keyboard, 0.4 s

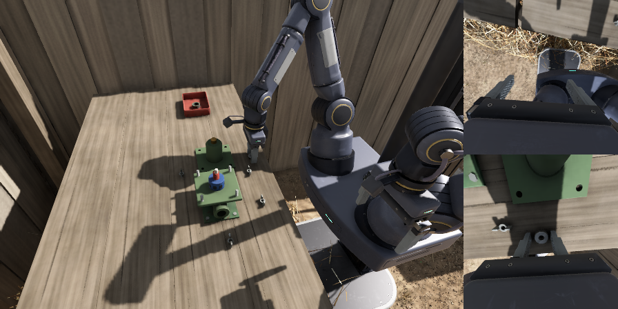R 74 627 706, 0 100 0, -19 0 98, 40. L 308 468 322, 0 100 0, -29 0 96, 110. Base. Camera 641, 0 66 75, 100 0 0

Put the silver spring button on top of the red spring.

R> x28
